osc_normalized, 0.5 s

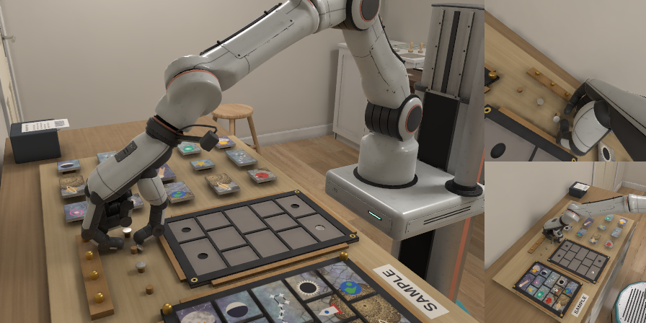R 797 160 15, 0 0 -100, 100 -3 0, 3, tips 24 49 154, 25 86 156, 9 62 99, -14 58 88, -30 57 80. Base. Camera 910 820 442, -41 -82 -39, -89 45 0

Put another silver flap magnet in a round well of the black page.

[0.011, 0.118, -0.007, 0.000, 0.000, 0.000, 0.95, 0.001, -0.005, 0.007, 0.001, 0.001, 0.008, 0.001, 0.001, 0.017, -0.001, -0.002, 0.019, 0.000, -0.004, 0.015, 0.000, 0.000, 0.000]
